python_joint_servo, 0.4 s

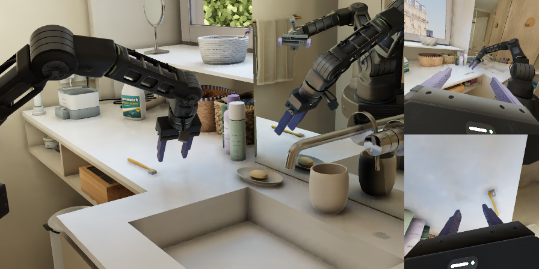R joints -70 -33 -118 86 -5 61 87, 379 -595 42, 49 32 -81, -55 83 0, 60. L joints -89 -45 -90 129 26 54 70, 384 57 238, 2 -100 -7, -100 -1 -7, 110. Torso joints 506. Camera -971 -989 490, 94 21 -27, 21 -98 -4
right.servo_j([-1.229, -0.581, -2.053, 1.503, -0.089, 1.057, 1.521])
right.gripper.move(0.060)
left.servo_j([-1.552, -0.784, -1.567, 2.245, 0.459, 0.947, 1.218])
left.gripper.move(0.110)
torso.move(0.506)

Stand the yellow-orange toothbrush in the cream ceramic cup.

right.servo_j([-1.033, -0.461, -1.920, 1.766, 0.008, 0.956, 1.444])
